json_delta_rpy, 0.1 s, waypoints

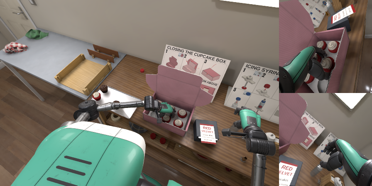R 531 -355 240, 43 7 -90, 89 14 44, 34, tips 15 23 125, 21 71 125, 4 71 125, -12 72 122, -28 74 110. L 488 -30 53, -1 0 -100, -72 69 0, 63, tips 15 -8 124, 23 -86 126, 6 -86 125, -10 -41 65, -22 -40 59. Base. Camera 32 -150 913, 51 33 -79, 47 -88 -7

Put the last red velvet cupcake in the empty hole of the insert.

{"right": {"position": {"x": -0.2, "y": -0.5, "z": 0.6}, "thumb": {"thumb_x": 0.1, "thumb_y": -0.3, "thumb_z": 0.0}, "index": {"index_x": 0.0, "index_y": -0.8, "index_z": 0.2}, "middle": {"middle_x": 0.0, "middle_y": -0.1, "middle_z": 0.0}, "ring": {"ring_x": 0.0, "ring_y": -0.1, "ring_z": 0.0}, "little": {"little_x": 0.4, "little_y": 0.7, "little_z": 0.1}}, "left": {"position": {"x": -0.8, "y": 0.0, "z": 63.0}, "rotation": {"roll": -0.1, "pitch": -0.7, "yaw": -0.6}, "grip": 0.69, "thumb": {"thumb_x": 0.0, "thumb_y": 3.0, "thumb_z": 0.0}, "index": {"index_x": 0.0, "index_y": -3.0, "index_z": 0.0}, "middle": {"middle_x": 0.0, "middle_y": -4.0, "middle_z": 0.0}, "ring": {"ring_x": 0.0, "ring_y": 1.0, "ring_z": 1.0}, "little": {"little_x": 0.9, "little_y": 0.9, "little_z": 0.5}}, "base": {"forward": 0.2, "left": -0.2, "turn_left": 0.0}}
